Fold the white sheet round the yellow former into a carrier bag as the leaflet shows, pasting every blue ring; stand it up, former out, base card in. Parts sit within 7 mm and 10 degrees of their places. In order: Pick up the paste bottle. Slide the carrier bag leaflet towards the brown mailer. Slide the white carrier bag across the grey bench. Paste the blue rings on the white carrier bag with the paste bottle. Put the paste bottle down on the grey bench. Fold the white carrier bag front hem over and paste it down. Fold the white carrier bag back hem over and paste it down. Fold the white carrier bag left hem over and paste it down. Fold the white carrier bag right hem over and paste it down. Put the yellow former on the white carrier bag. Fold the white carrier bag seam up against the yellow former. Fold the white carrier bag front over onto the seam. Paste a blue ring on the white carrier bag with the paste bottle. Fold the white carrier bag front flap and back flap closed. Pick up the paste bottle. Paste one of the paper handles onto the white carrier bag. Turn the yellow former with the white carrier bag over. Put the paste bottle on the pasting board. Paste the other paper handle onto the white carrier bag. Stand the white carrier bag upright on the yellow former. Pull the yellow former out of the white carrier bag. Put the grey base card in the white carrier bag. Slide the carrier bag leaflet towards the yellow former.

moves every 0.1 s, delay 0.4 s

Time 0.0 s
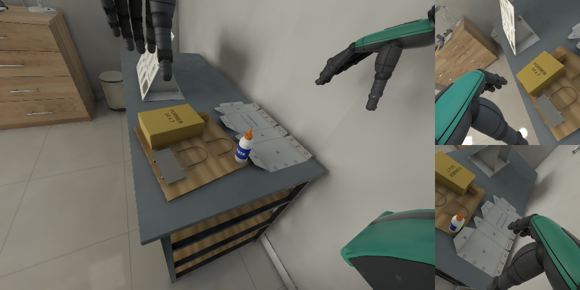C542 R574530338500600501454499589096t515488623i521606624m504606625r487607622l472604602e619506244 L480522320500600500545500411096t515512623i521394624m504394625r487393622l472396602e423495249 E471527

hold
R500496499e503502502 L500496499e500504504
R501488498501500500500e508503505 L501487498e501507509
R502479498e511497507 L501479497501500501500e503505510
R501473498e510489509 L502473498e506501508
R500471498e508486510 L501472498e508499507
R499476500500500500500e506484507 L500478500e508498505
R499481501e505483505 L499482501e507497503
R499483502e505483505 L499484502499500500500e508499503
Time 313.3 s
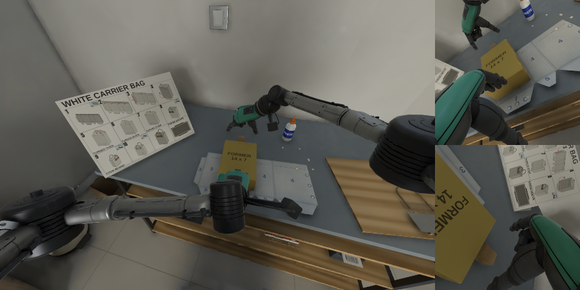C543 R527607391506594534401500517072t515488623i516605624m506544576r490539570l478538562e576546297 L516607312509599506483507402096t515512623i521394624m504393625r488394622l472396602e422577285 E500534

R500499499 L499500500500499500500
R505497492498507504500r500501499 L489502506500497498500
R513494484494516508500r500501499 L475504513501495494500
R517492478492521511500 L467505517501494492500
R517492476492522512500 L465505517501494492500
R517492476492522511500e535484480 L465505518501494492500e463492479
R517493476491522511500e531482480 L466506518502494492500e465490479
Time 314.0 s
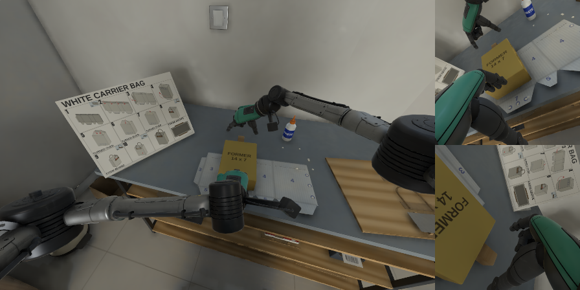C543 R529606388504595530404496527072t515488623i516605624m506543574r490540567l478539560e583545294 L511608314512599507487508401096t515512623i521394624m504393625r488394622l472396602e416577282 E500534

R517492477491522512500e528482479 L466506518502494492500
R517493476491523512500 L466506518501494492500
R516494477491523511500 L468505520501493492500
R515498478491522511500 L470506521501493492500
R512504479491522512500 L473506524501494492500
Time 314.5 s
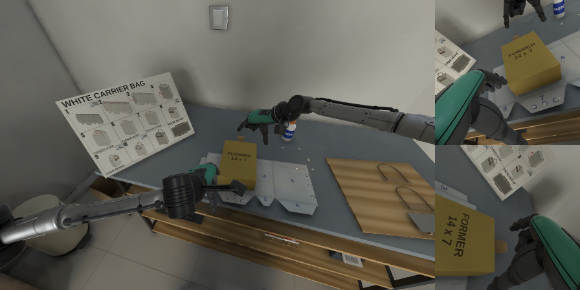C543 R537603376494598517422484561072t515488623i516605624m506543574r490540567l478539560e602537284 L495611323524596511498511401096t515512623i521394624m504393625r488394622l472396602e397573271 E500534

R509510481491522512500 L477506527502494492500
R505517482491522511500 L481506530502493492500
R502522483491522511500 L485506533501493492500
R501525483491523511500 L487507535501494492500e504501505
R501525484491523512500 L489507535502494492500
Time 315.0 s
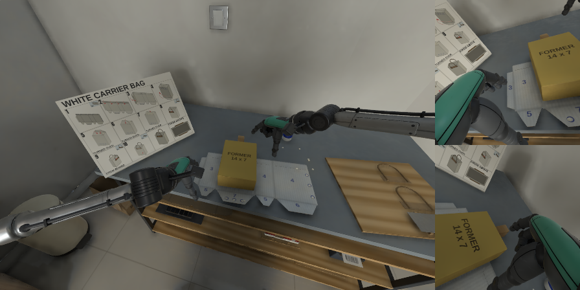C543 R544603363476597508461483591072t515488623i516605624m506543574r490540567l478539560e611531274 L479614337538591516512512402096t515512623i521394624m504393625r488394622l472396602e388569262 E500534

R501524484492523512500 L489506535502493492500
R501523484492522511500 L489506534501493492500
R500516489495515508500 L493504523501496495500
L497501509501498498500
L500499501
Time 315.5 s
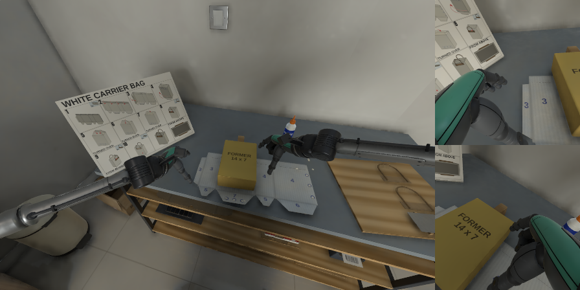C543 R544614355460592506499493600072t515488623i516605624m506543574r490540567l478539560e616541268 L473617354548585522524512404096t515512623i521394624m504393625r488394622l472396602e391571264 E500534

hold
hold
hold
hold
hold
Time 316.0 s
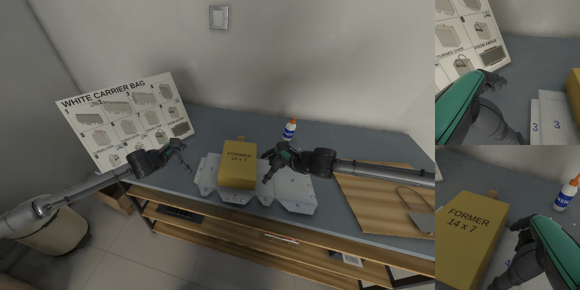C543 R544620351453588509517499599072t515488623i516605624m506543574r490540567l478539560e616545266 L470618362552581526530511405096t515512623i521394624m504393625r488394622l472396602e392573265 E500534

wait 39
R498514503499501499500 L503505502502501508500
R497527506 L506510504503501515500
R497528505e490510512 L508512503503501518500
R499520502e494507507 L507510500503500518500
R499510500e497504503 L504509498502500512500
Ri499500500e499503500 L502508499
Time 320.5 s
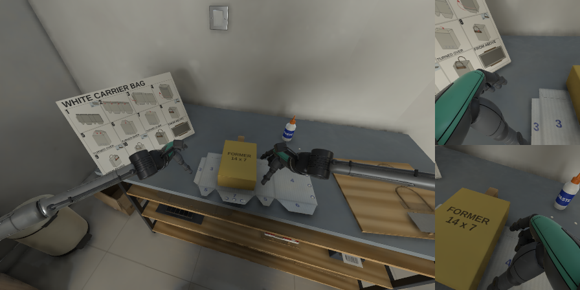C542 R543625353454589508518500598072t515488623i516605624m506543574r490540567l478539560e614547269 L471621363543586527528516405096t515512623i521394624m504393625r488394622l472396602e395574268 E500534

L501506500
R500503499499500500500
Ri498498500
hold
hold
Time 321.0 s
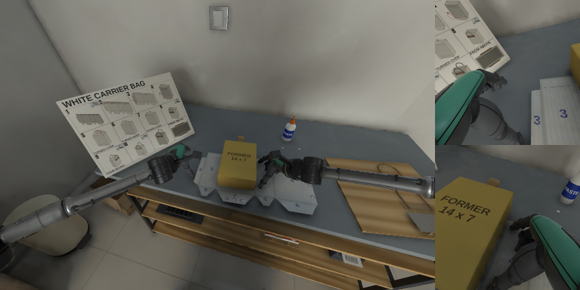C542 R543630354454588509518500598072t515488623i516607623m506543574r490540567l478539560e613549271 L473626363528591530524523406096t515512623i521394624m504393625r488394622l472396602e400577270 E500534

Ri498497501
hold
Ri498496501
Ri498495501
Ri498494501
Ri498492502
Ri498491502
Ri498489503
Ri498487503
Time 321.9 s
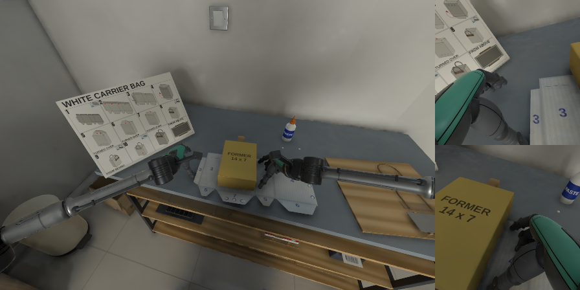C542 R543630354454588509518499598072t515487623i516605623m506543574r490540567l478539560e613549271 L473626363528591530524523406096t515512623i521394624m504393625r488394622l472396602e399577270 E500534

Ri498486503
Rt499501500i498487503
hold
Rt500501500
Rt501500500
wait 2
R499506497t499500500 L500501500
R499508497t499500500 L500502500
